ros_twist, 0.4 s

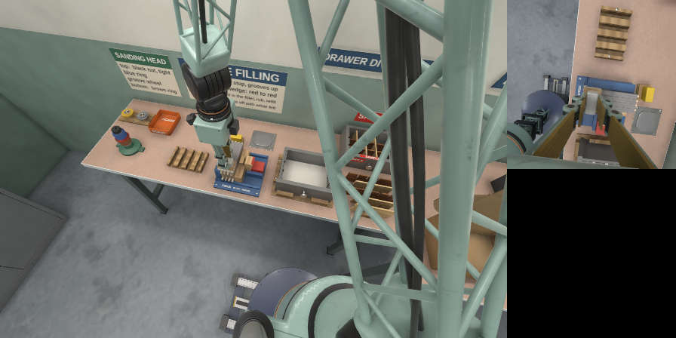R 438 424 134, 1 -1 -100, 100 0 1, 24. Camera 46 226 761, 51 12 -85, 23 -97 0

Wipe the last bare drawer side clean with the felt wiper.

twist: {linear: {x: -0.013, y: 0.000, z: 0.000}, angular: {x: 0.00, y: -0.02, z: -0.01}}
gripper: {position: 0.012}
